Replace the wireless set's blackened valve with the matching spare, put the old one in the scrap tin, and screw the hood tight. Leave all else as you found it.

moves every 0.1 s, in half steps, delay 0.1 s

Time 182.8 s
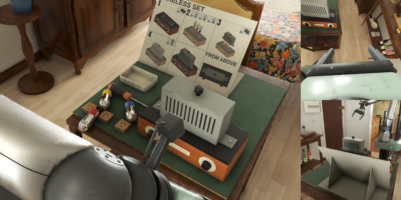C541 R522604314557574536575471440110e407542329

hold
Re503498508
Re509496518
Re513496525
Re513496525
Re513496525
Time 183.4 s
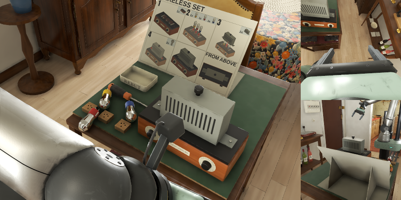C541 R521604314557574536575471440110e409542333

Re513498525
Re514498522
R499500503500500500460e511498521
R493508519490490495460e492502521
R486516542475476487460e472508527
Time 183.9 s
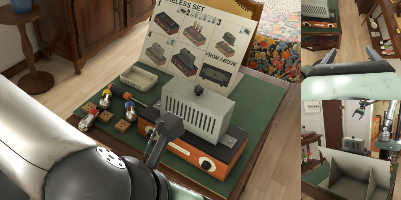C541 R521605316557574535576468444070e411541340

R478524566461464484483e456514540
R473530581452456481500e444520543
R470534588449452480500e440524543
R470534588448450481500e439528539
R472534589447448484500e442530532
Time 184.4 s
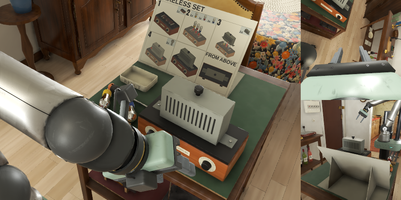C541 R515612335558577527581442492053e400545349

R470532590449448483500e445530528
R472532589448448486500e449530521
R470532588448450488500e455526507
R472532589449448490500e461524513
R470532590449448490500e469522515
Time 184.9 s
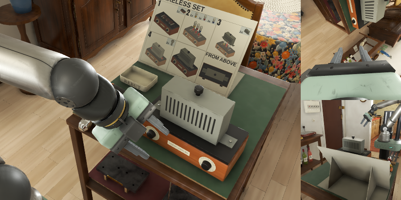C541 R506622363559580514556448565053e383555357

R472534589449448490500e476518511
R470532588448446493500e485514510
R469532589448446497500e492510514
R470532590448448497500
R472532589448448497500
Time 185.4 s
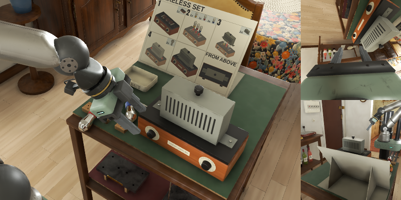C541 R497632388559580503510490599053e379559362

R472532589448446500500
R472532589447446503500
R470532590448448505500
R470532590448448505500
R472532589448448507500
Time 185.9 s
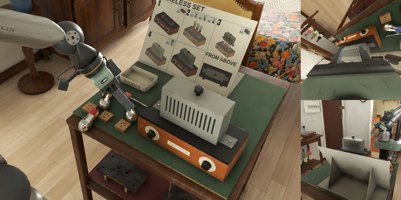C541 R489641413560580491460539583053e383561373

R472534589449448509500e523514552
R472532589449448509500
R469532589447448510500
R470532588446448513500
R472532589449448516500
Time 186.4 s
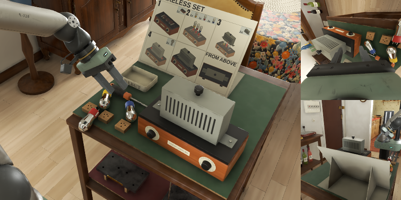C541 R481650437560578480427563525053e390567389

R472532589449450516500
R472532589449450516500
R472532589448450519500
R472532589449452521500e523564566
R472532589449452521500e511586569
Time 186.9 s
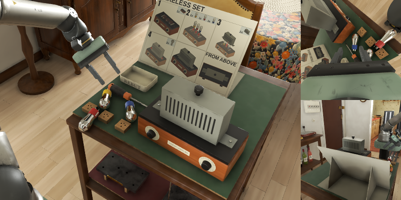C541 R473658463559575469421545458053e398581407

R470534588447450522500e511598566
R472532587448452523500e525600562
R478526573459462521500e532588551
R482520554469472518500
R491510530482482509500
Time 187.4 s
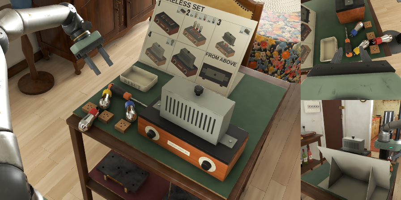C541 R465666483558571460441503419053e405605422

R498504511
hold
hold
hold
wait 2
R519518493506500510494
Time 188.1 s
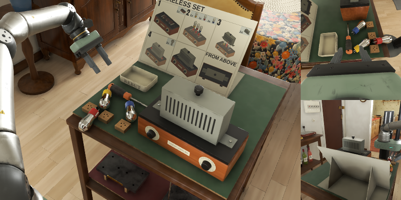C541 R465667485558571460443500418053e406606423

R540538484513500520500
R559552474518500529500e519464493
R564562471523500533500e523468495
R556562476520500528500e524486501
R539560482513500520500
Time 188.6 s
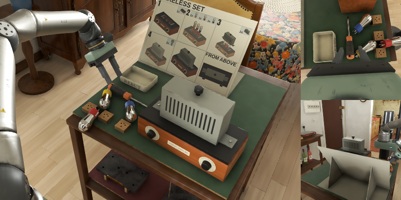C541 R478680479540587472443500418047e412599422

R521556489
R511548495
R502528499502500499500
R502508499
hold
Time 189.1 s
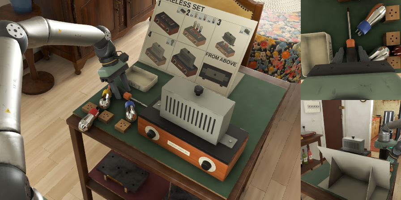C541 R483691477535591476443500418047e414602424

hold
hold
R500500500500500500460
R500500500500500500460
R500500500500500500465
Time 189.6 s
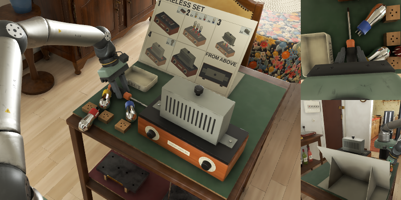C541 R483691477535591476443500418031e414602424

hold
hold
R501496502
R503494505
R506494510
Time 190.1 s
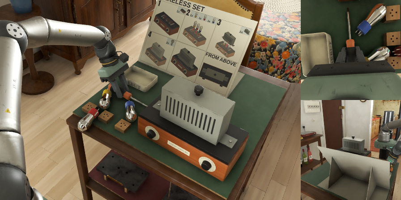C541 R483691477535591476443500418031e414602424

R509496513
R511498517
R511502517
R508504512
R504506507
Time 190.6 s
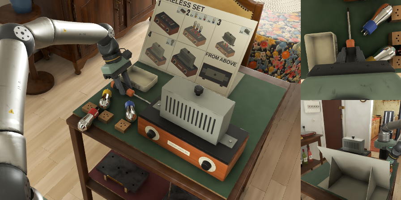C541 R485691482535591476443500418031e418605425

hold
R500502500500500500512
hold
hold
hold
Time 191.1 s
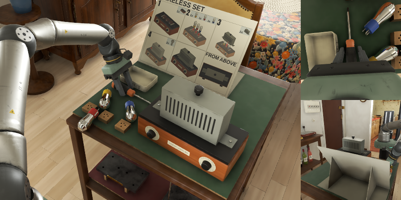C541 R486691482535591476443500418043e418606426

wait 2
R497498502490500488500
R493494504480500472500
R490496506476500466500
R493496504474500462500
R494500506472500461500
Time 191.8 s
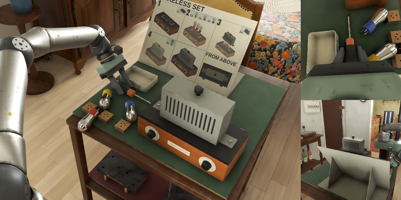C541 R484690483555574461443499418043e413620428

R493502504474500462500e513568509
R496504500476500466500e540540510
R497502502480500472500e558522508
R499500506489500483500e545514504
hold
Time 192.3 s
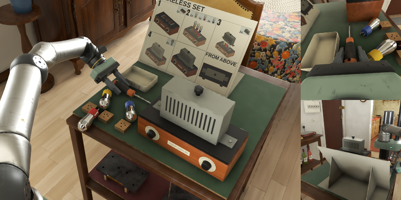C541 R483691484572549450443499418043e420631430

R500498500
hold
hold
R500502500500500500460
R500500500500500500460
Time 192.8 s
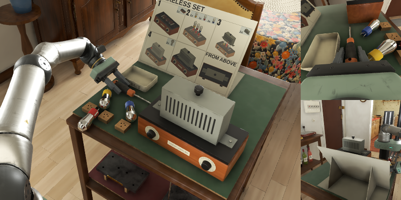C541 R483690484572547450443500418043e423631430

R500500500500500500462
hold
R500498500
R498478501502500499500
R499454503509502499500e473468496
R504430507529510498500e465440489
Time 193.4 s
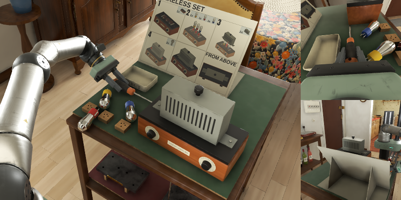C541 R483686484572549451442502418033e420628430

R509414511548516498500e468410483
R513406509557520499500e471400476
R515402505559522500500e473402472
R519402500558524501500e486400466
R523404495555526505500
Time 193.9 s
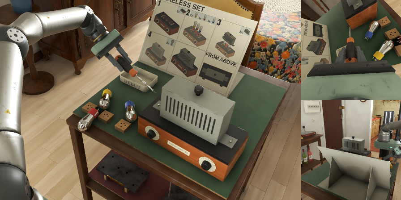C541 R487660486564570469428540443033e413601423

R526406486555530508500
R529410475555532508500
R533418462554532511500
R536424453554534513500
R538434440550534515500
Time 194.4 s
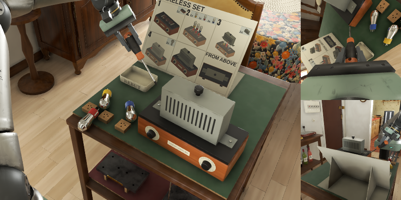C541 R495636478550586494413550493033e414575408

R539444430547534518500
R538456426545534519500
R539464420542534521500
R542470417541532524500e539430409
R542476417539532525500e545438407
